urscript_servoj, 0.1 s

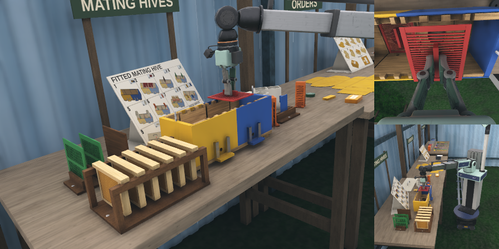R joints 14 99 191 191 0 -99 -133, 857 -205 183, 0 0 -100, -88 -47 0, 7. Torso joints 646. Camera 1206 748 408, -19 -93 -31, -97 23 -10
servoj([0.2484, 1.7193, 0.191, 0.191, -0.0017, -1.7192, -2.3138])
rq_move(237)
set_torso([0.646])

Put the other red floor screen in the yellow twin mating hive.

servoj([0.2475, 1.7087, 0.190, 0.190, -0.0015, -1.7088, -2.3129])
rq_move(255)
